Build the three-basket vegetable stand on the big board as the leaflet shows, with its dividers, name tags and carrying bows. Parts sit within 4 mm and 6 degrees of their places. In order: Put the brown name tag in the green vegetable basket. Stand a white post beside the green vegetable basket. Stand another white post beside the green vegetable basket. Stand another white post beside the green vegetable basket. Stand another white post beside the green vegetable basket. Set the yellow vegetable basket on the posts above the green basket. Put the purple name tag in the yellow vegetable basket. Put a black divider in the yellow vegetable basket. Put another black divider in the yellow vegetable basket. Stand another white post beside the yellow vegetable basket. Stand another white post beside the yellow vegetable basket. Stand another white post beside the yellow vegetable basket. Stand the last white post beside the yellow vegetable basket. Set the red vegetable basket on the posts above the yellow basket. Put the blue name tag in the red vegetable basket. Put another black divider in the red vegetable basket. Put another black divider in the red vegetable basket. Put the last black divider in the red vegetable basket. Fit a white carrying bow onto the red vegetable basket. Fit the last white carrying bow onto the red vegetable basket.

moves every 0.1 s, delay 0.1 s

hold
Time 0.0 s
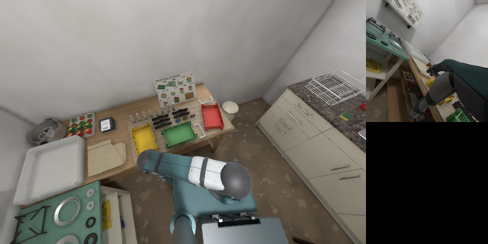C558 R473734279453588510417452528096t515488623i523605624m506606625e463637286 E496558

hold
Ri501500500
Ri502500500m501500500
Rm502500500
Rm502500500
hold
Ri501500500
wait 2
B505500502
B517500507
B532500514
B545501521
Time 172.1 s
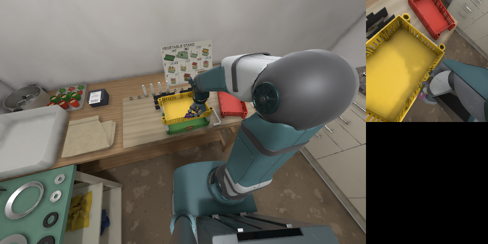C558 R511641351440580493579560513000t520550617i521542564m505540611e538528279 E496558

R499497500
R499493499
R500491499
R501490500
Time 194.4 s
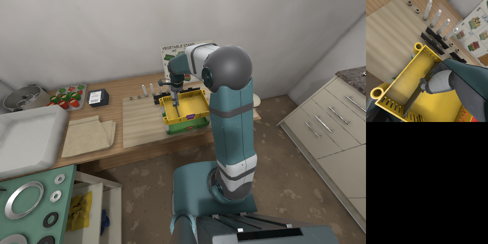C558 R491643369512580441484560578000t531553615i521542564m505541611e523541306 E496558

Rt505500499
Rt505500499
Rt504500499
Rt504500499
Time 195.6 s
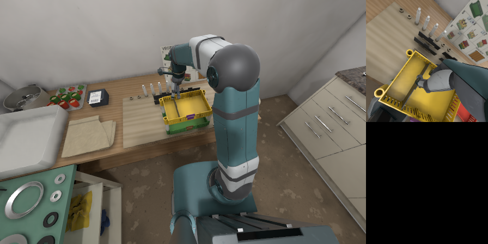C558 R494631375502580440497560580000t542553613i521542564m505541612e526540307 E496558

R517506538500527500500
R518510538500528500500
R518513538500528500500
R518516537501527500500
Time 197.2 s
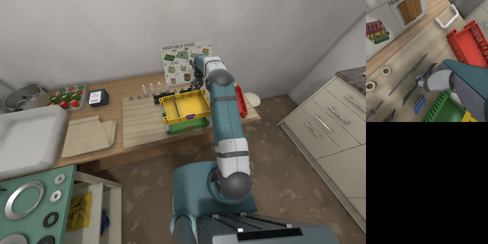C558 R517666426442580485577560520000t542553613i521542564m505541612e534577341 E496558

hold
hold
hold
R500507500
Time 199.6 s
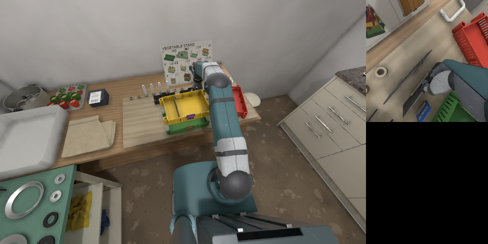C558 R517676426442580485578560519000t520554615i521542564m505542612e534583343 E496558

Rt490502499m500499500
hold
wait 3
R500499500
R500492500
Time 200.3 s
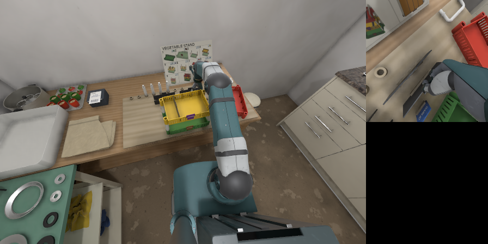C558 R517676426442580485578560519000t520554615i521542564m505542613e534583343 E496558

R500484501
R500478500
R500474499500497500500
R499465497498493500500
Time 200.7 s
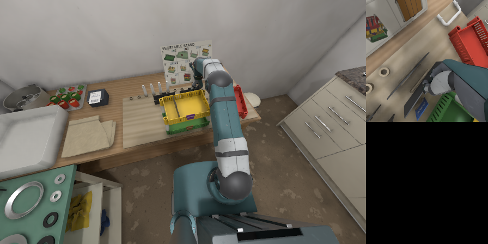C558 R517669426442580485577560520000t520554615i521542564m505542613e534580342 E496558

R499455495496490500500
R499449492495486500500
R499447489494483500500
R499448486493479501500
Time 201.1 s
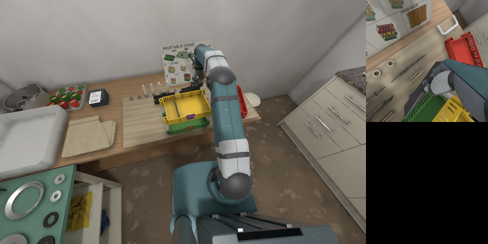C558 R517649423446579471573561530000t520554615i521542564m505542613e534574340 E496558

R500451482493476502500
R500458477495474502500
R500465472496473503500
R501475468498473503500
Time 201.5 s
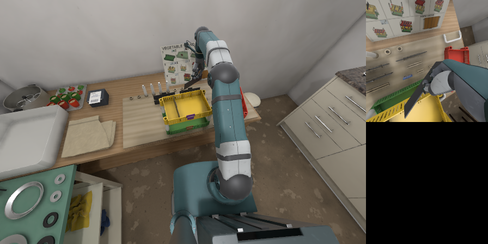C558 R517628412461574445554567551000t520554615i521542564m505542613e534565335 E496558

R501484467499473504500
R501489466500472504500
R501492465501472504500
R501496465502473503500
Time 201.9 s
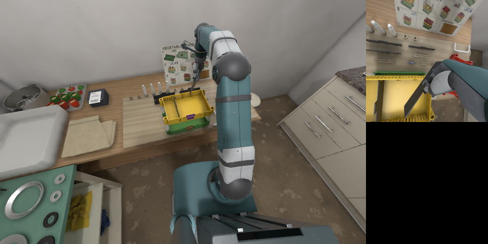C558 R518623396482573434526569568000t520554615i521542564m505542613e534551323 E496558

R501499465502473503500
R501503465502473503500
R501508467502474503500
R500514474502480502500
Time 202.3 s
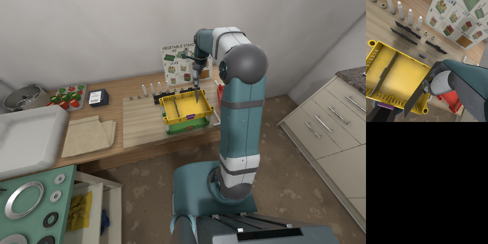C558 R519623383504574433497567574000t520554615i521542564m505542613e535543313 E496558

R500518483501487501500
R500512492500494500500
R500504498500498500500
hold
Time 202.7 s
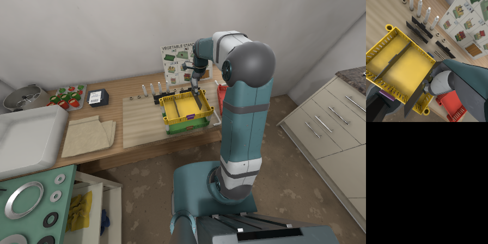C558 R520629377514576436484565574000t520554615i521542564m505542613e534539308 E496558

hold
hold
R502502500
R503503499
R502504499
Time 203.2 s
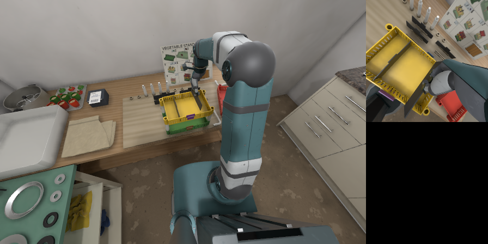C558 R520630377514576436484565574000t520554615i521542564m505542613e535539308 E496558

R501504499
R500505500
R500504500
R500503501
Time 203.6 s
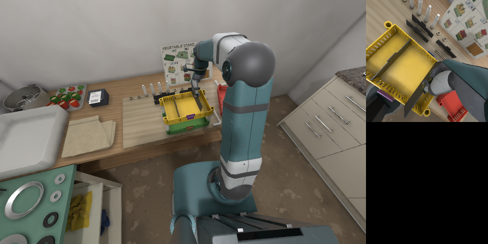C558 R520632376514576436484566574000t520554615i521542564m505542613e535540308 E496558

R500502502
R499502502
hold
R500500501
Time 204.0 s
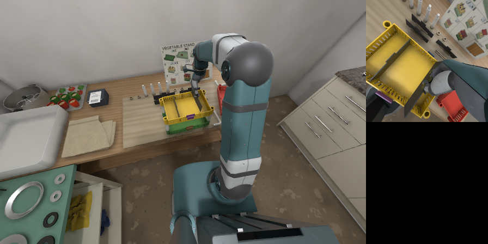C558 R520633377514576436484566574000t520554615i521542564m505542613e534540309 E496558

hold
hold
R500500500
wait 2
R500501500501501500500
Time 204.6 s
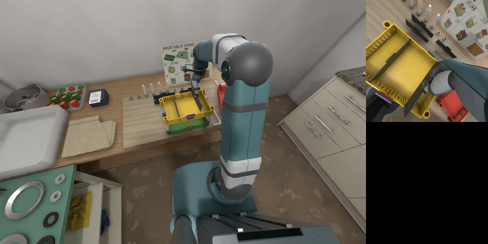C558 R520633377514576436484565574000t520554615i521542564m505542613e534540309 E496558

R500501500503501500500
R500502499
R500503499502500500500
R500504499502500500500
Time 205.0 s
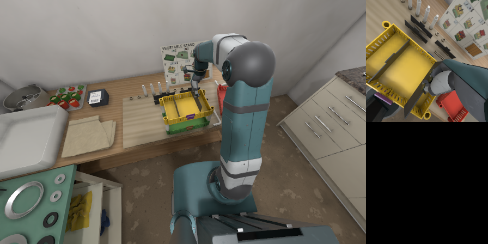C558 R520633377513577438484563576000t520554615i521542564m505542613e535539308 E496558

R500504499502500500500
R500505499502500500500
R500507499503500500500
R501509499
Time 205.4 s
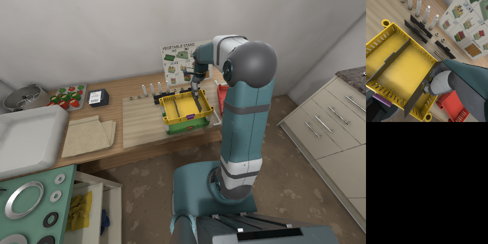C558 R520636377513579440484561578000t520554615i521542564m505542613e535539307 E496558

R501511498502500500500
R500512499
R501514500
R501513500t494501499m500500499
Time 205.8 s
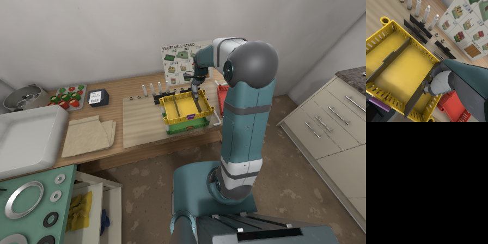C558 R520640376512581443483559579000t520554615i521542564m505542613e535539308 E496558

R501510500t493502499m500499498
Rt492502499
Rt490502499m500498498
Rt489502498
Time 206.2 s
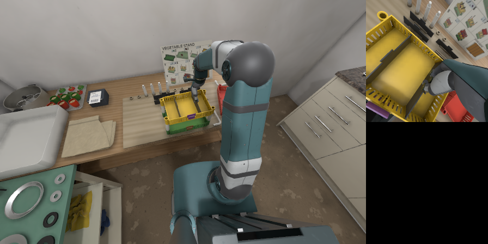C558 R520643376512581442483559579000t520554615i521542564m505542612e535540308 E496558

Rm501496497
R500501500
hold
hold
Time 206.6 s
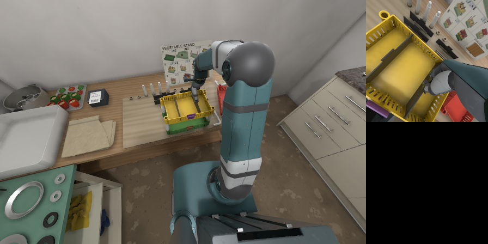C558 R520643376512581442483559579000t520555615i521542564m505542612e535540308 E496558

hold
Rt505499501m500498500
hold
Rt504499500m500497499
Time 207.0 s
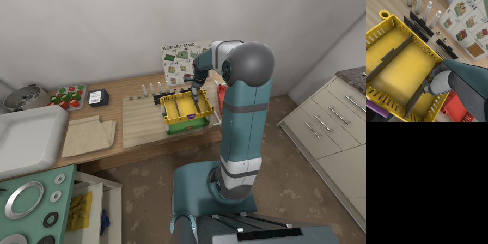C558 R520643376512581442483559579000t522554616i521542564m505542612e535540308 E496558

Rt504499500
Rt506499500m500500499
Rt507499499m500502500
Rt507500499
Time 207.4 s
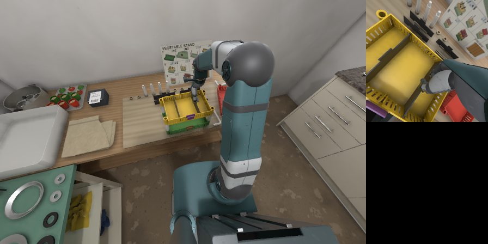C558 R520643376512581442483559579000t530553615i521542564m505540611e535540308 E496558

Rt506500499m500501501
Rt505500500
Rt505500499
Rt504500499
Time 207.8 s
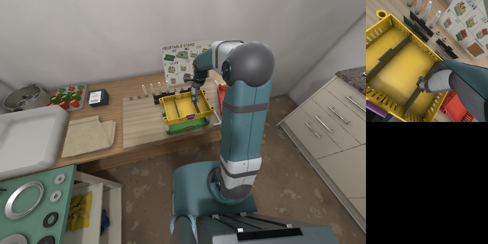C558 R520643376512581442483559579000t537553615i521542564m505541612e535540308 E496558

Rt504500499
R500498500t503500500
R500492500t502500500
R500485500
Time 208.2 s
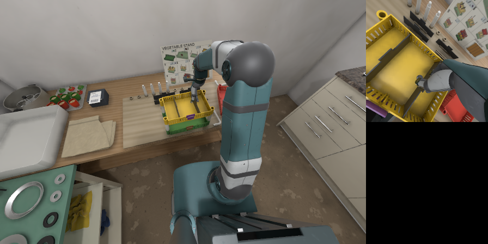C558 R520642376512581442483559579000t541553614i521542564m505541612e535539308 E496558

R500480500
R500478500
R500480500
R500483500
